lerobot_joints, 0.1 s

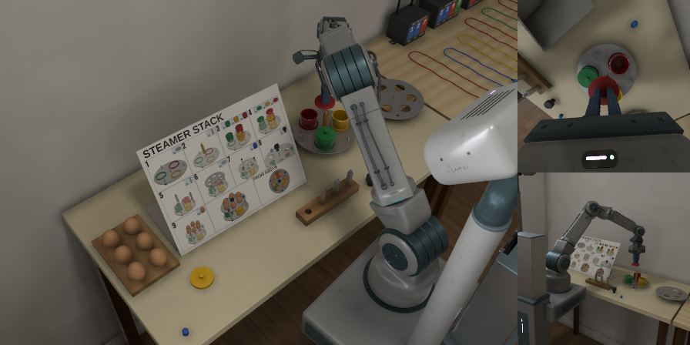R joints 6 39 -39 87 25 64 77, 538 -297 159, 0 -1 -100, 80 -60 0, 11. Torso joints 536. Base. Camera -162 700 1187, 46 -48 -75, -72 -70 0
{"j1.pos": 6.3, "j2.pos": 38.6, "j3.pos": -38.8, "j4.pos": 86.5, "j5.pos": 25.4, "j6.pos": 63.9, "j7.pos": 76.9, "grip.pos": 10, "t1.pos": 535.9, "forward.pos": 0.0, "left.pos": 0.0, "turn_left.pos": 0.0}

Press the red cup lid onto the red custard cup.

{"j1.pos": 7.9, "j2.pos": 45.2, "j3.pos": -36.7, "j4.pos": 78.6, "j5.pos": 27.7, "j6.pos": 64.8, "j7.pos": 79.1, "grip.pos": 0, "t1.pos": 535.8, "forward.pos": -0.1, "left.pos": 0.0, "turn_left.pos": 0.0}
